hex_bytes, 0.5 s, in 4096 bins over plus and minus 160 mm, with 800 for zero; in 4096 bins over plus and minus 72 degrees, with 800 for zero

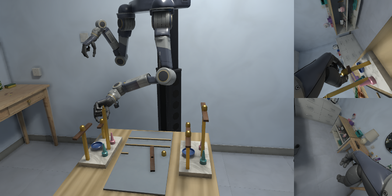R -419 212 1531, 0 100 0, -84 0 -54, 30, tips 15 24 125, 24 70 126, 7 69 125, -10 40 66, -21 39 59. L -263 477 1003, 16 44 -88, 98 0 18, 8, tips 15 -30 124, 15 -62 125, 7 -44 73, -10 -40 65, -21 -39 58. Base. Camera 605, -2 34 94, 100 5 0

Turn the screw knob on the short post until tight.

800800800800800800AEF8008008008008008008008008008008008008008008007FB8078099127FF887FFF8147817C181F8707BE8017F97CB8028017C980A7F27E1800800800
